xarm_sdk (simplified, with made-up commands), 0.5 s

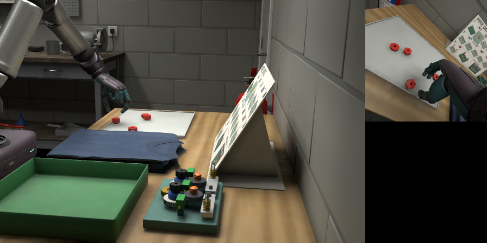R 313 455 70, 0 -1 -100, 100 1 0, 40, tips 15 19 124, 24 74 126, 6 74 125, -10 40 66, -21 39 59. Base. Camera 733 -1094 412, -11 97 -24, 99 11 2
arm.set_servo_cartesian([313.3, 454.8, 70.2, 180.0, 0.3, 90.7])
arm.set_gripper_position(351)
arm.move_thumb(15.2, 19.4, 124.3)
arm.move_index(23.8, 74.2, 125.6)
arm.move_middle(6.0, 74.0, 125.3)
arm.move_ring(-10.1, 40.4, 65.7)
arm.move_little(-21.4, 38.6, 59.5)
base.move(0.0, 0.0, 0.0)

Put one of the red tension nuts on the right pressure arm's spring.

arm.set_servo_cartesian([305.1, 480.3, 52.7, 179.9, 0.2, 91.0])
arm.move_thumb(15.3, 19.5, 124.3)
arm.move_index(23.8, 74.2, 125.7)
arm.move_middle(6.0, 73.9, 125.3)
arm.move_ring(-10.2, 40.6, 65.1)
arm.move_little(-21.3, 39.1, 59.4)
